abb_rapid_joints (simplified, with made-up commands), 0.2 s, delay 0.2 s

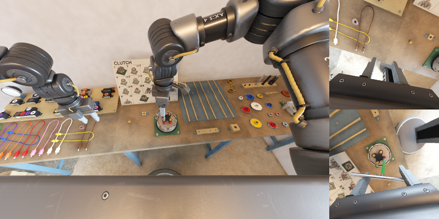R joints 113 0 -105 106 -70 18 113, 436 4 231, 1 0 -100, -99 11 -1, 80. L joints 118 55 -120 135 -74 6 0, 386 346 194, 0 0 -100, 22 -98 0, 43. Torso joints 758. Base. Head 0 54. Camera 123 0 640, 58 0 -81, 0 -100 0
T_ROB_R: MoveAbsJ [113.0,-0.5,-104.5,105.7,-69.7,17.9,112.7], v10, fine, tool0;
T_ROB_R: g_MoveTo 80.3;
T_ROB_L: MoveAbsJ [117.9,54.6,-119.9,135.2,-74.2,6.4,0.1], v10, fine, tool0;
T_ROB_L: g_MoveTo 42.8;
Set_torso [758.0];
Set_base [0.0,0.0,0.0];
Set_head [-0.1,54.3];

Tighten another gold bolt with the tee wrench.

T_ROB_R: MoveAbsJ [115.8,-1.1,-108.5,106.0,-64.7,19.7,69.8], v80, fine, tool0;
T_ROB_R: g_MoveTo 39.4;
T_ROB_L: MoveAbsJ [117.8,54.6,-119.9,135.1,-74.2,6.3,0.0], v10, fine, tool0;
Set_base [0.0,0.0,-0.1];
